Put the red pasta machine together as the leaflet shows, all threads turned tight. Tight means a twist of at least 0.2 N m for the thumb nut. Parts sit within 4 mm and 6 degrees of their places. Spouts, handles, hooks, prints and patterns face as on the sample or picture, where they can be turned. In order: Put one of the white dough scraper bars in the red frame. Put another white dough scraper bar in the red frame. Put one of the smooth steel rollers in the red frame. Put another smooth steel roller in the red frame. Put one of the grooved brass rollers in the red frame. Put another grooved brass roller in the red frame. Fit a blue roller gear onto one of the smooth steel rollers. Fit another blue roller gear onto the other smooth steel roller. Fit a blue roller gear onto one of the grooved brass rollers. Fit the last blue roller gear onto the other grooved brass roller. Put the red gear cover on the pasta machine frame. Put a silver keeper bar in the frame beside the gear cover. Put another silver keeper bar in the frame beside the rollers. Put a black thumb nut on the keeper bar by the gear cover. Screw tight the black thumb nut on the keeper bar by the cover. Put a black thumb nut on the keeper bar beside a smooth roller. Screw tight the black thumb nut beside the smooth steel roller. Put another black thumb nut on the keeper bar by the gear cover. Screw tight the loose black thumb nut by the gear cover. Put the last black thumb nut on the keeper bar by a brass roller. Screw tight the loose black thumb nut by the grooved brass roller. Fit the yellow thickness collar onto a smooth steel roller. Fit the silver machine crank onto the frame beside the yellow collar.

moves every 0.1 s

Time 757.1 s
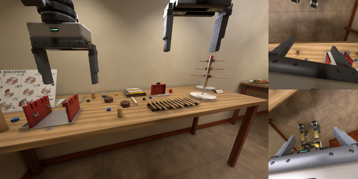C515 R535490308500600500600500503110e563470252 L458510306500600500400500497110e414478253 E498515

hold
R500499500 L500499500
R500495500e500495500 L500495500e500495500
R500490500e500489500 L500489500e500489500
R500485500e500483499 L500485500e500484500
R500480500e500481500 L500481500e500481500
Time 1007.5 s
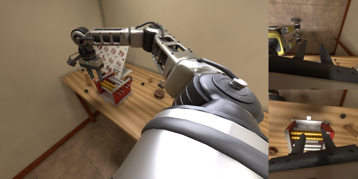C542 R445573355498600505405497532047e518519346 L403515233500600500433500574037e403489167 E448542

R502500501 L501500502 B505500502
B515500499
B527500500
B538500501
B547500501
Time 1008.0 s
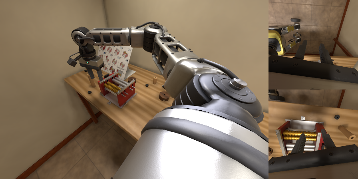C542 R445573355498600505405496532047e518519346 L403515233500600500433500574037e403489167 E448542

B554500501
B560500501
B564500501
B567500501
B567500502
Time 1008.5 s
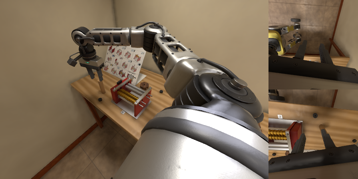C542 R445573355498600505405496532047e518519346 L403515233500600500433500574037e403489167 E448542

B566500502
B563500501
B558500501
B551500501
B542500501
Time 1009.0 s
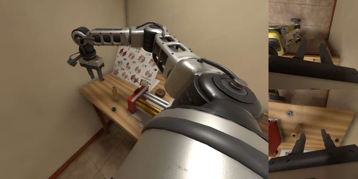C542 R446573355498600505405497532047e519519346 L403515233500600500433500574037e403489167 E448542

B533500500
B523500500
B513500500
hold
hold
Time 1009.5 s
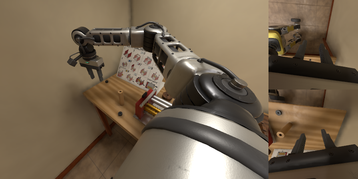C542 R446573355498600505405497532047e519519346 L403515234500600500433500574037e403489167 E448542

hold
hold
hold
hold
hold
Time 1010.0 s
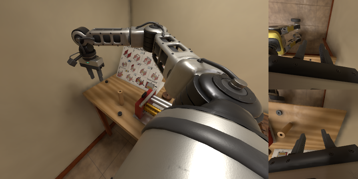C542 R445573355498600505405496532047e518519346 L403515233500600500433500574037e403489167 E448542

R499505508503496501500
R498512518506492502500
R498521530511486502500
R497527541516481502500
R496531548519478501500
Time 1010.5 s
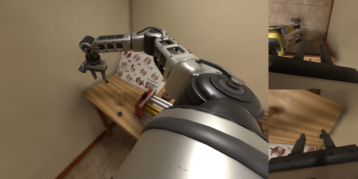C542 R444583370492597523401490508047e520522346 L403515233500600500433500574037e403489167 E448542

R496533551520477501500
R496534552521477499500
R496533551522479498500
R495531545519482498500
R494528538515486498500
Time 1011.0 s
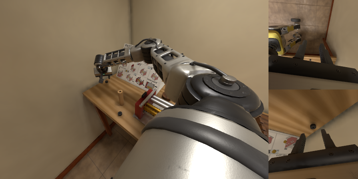C542 R442601395481584550405497468047e518531346 L403515233500600500433500574037e403489167 E448542

R495523526509493498500
R496517514
R497509506
hold
hold
hold
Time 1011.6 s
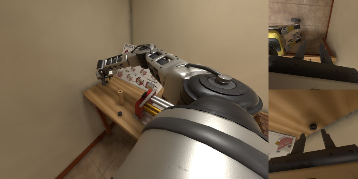C542 R440607401480582554407500464047e514536345 L403515233500600500433500574037e403489167 E448542

R498506503
R497512506500499501500
R496516509
R496517510500500500500
R495515509
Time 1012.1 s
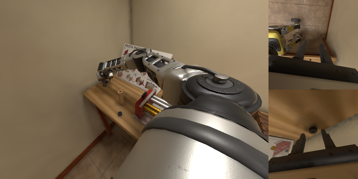C542 R439613405479582553407500464047e509540343 L403515233500600500433500574037e403489167 E448542

R496511507
R498506504
hold
hold
R501500500500500500460
